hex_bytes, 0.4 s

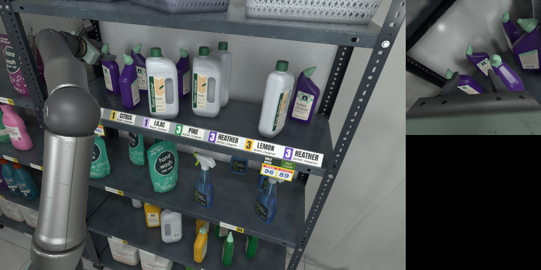R -346 249 935, 36 31 88, 72 51 -47, 62. Base. Camera 1240, 2 54 84, 100 -3 0

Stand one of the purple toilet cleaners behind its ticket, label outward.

63E48DAAD9947037E56F1800800800
